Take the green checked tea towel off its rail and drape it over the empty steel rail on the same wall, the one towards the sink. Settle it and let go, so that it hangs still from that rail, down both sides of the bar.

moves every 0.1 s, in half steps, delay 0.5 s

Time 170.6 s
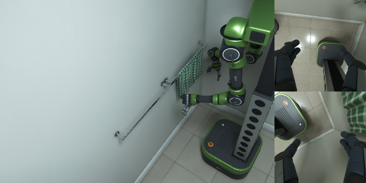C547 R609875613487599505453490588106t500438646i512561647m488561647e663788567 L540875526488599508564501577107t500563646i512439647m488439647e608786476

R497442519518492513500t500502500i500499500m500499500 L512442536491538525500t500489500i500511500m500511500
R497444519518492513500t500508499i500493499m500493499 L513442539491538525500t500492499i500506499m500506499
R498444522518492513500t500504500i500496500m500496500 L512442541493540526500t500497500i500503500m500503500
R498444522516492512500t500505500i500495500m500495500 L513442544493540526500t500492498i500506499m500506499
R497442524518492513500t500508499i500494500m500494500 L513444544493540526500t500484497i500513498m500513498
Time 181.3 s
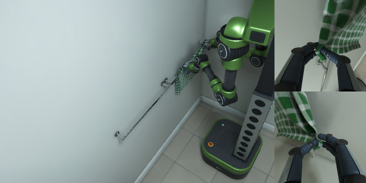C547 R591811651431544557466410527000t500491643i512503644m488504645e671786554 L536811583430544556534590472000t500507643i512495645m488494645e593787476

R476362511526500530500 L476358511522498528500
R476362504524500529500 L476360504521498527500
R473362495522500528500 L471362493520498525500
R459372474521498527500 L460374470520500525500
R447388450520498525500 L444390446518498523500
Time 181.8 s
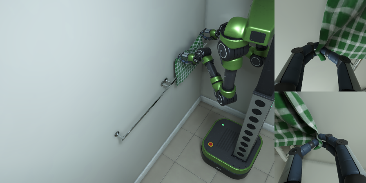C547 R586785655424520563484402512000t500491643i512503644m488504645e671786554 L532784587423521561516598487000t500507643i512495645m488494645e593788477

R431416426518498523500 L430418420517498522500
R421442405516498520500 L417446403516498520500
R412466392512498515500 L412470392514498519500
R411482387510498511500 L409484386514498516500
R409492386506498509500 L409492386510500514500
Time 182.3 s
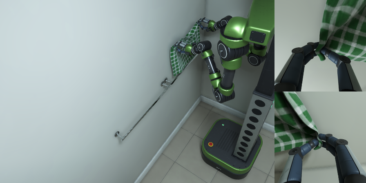C547 R578754653423492563506400495000t500491643i512503644m488504645e668787560 L524754585421496562497600502000t500507643i512495645m488494645e591788483

R410496388 L409496386510500511500
R408498387 L409498386
R408498387 L409498386
R409498386499498497500 L407498385
R409498386498498496500 L407498385498500499500
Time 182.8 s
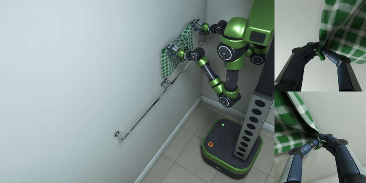C547 R563746634424480562515402487000t500491643i512503644m488504645e671787562 L507746566422482560485598511000t500507643i512495645m488494645e597787475

R409498386496498495500 L407500385
R410498388496500495500 L409498386498500496500
R410498388496500495500 L409498386496500495500
R410498388496500495500 L409498386494500494500
R409498390496498495500 L408498387494500494500
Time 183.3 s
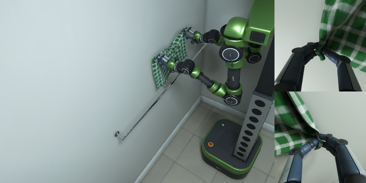C547 R542746609424479561516402486000t500491643i512503644m488504645e659788569 L486746540423477560482597514000t500507643i512495645m488494645e601787479

R409498390494498494500 L407498389495500492500
R408500392494498494500 L406498391495500492500
R407500393494498494500 L406498391495500492500
R407500393496500495500 L405498392494500494500
R405500395496500495500 L407498393494500494500
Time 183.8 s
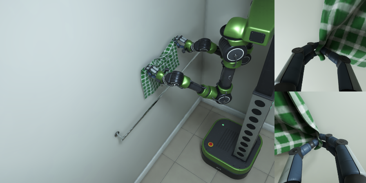C547 R522746586423483562513401489000t500491643i512503644m488504645e638785564 L467747517423482561485598511000t500507643i512495645m488494645e584787483

R407502396496500495500 L407500396494498494500
R411502401496498495500 L411500398496498495500
R424502411 L422502410496498495500
R438502425498498496500 L437500424
R457502444 L457500444
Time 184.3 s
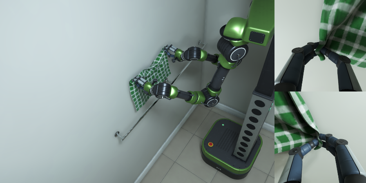C547 R504747566423488563510401492000t500491643i512503644m488504645e623779556 L448747496423487563490599508000t500507643i512495645m488494645e566784478

R473500464 L473500464
R488500481 L488498481
L497496493498500499500
hold
hold
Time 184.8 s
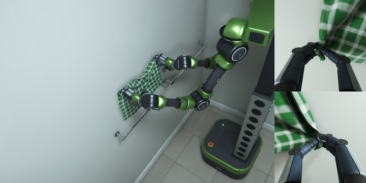C547 R487748547423491563507400494000t500491643i512503644m488504645e607767545 L431748477423491563493600506000t500507643i512495645m488494645e549776468

hold
hold
hold
R505498503
L505496503
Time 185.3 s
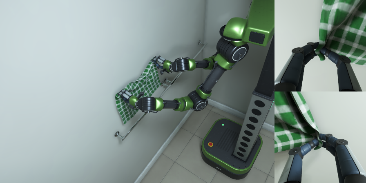C547 R484748543422492563506400495000t500491643i512503644m488504645e603763542 L428748473422492563494600505000t500507643i512495645m488494645e545774465

hold
hold
hold
R504496500
hold
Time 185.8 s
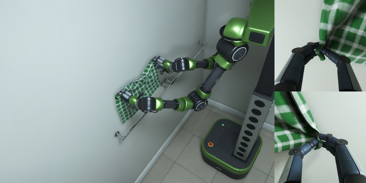C547 R484748543422492562506400495000t500491643i512503644m488504645e603763542 L428748473422492563494600505000t500507643i512495645m488494645e545774465

hold
R504498500
hold
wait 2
R504506500 L504504500
R504514500498500499500 L504514500
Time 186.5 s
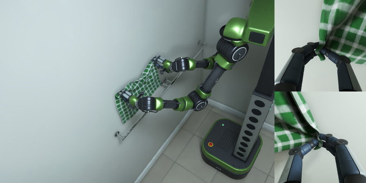C547 R484748543422492562506400495000t500491643i512503644m488504645e603763542 L428748474422492563494600505000t500507643i512495645m488494645e545774465

R504534500 L504532500
R504550500497500498500 L504550500498500499500
R504570500 L504568500498500496500
R504580500498500496500 L504580500496500495500
R504592500496500495500 L504590500496498495500
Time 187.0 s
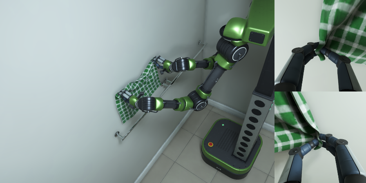C547 R484749543422492562506400495000t500491643i512503644m488504645e603763542 L428749474422492563494600505000t500507643i512495645m488494645e545774465

R503598502496500495500 L504600500496498495500
R503608502494500494500 L502608501494500494500
R504616500494500491500 L503616499494500491500
R507622497492500490500 L506622499492500490500
R511626493490500486500 L510624495490500486500
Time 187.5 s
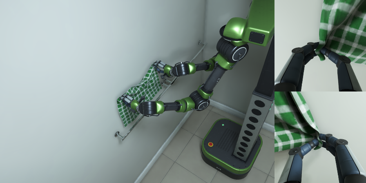C547 R484761543422494563504400496000t500491643i512503644m488504645e605765543 L428761474422495563496600503000t500507643i512495645m488494645e548776467

R525620483488500485500 L525620483488500485500
R543610470486500484500 L544610468486500484500
R562596454486500481500 L563596452485498483500
R576586444482500479500 L574584443484498480500
R578584440481500478500 L578582440482500479500
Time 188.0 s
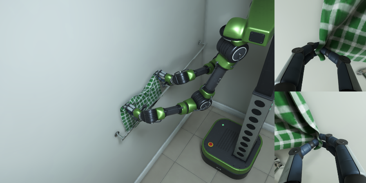C547 R484785543422501563499400500000t500491643i512503644m488504645e607767544 L428785474422502563501600499000t500507643i512495645m488494645e552778468

R572590446479498477500 L570588445482500477500
R555602459477498476500 L555604459482500477500
R539614472476496478500 L537614471482500477500
R520620487473494478500 L520622487482500477500
R508624498471492479500 L507624497481500478500t500486493
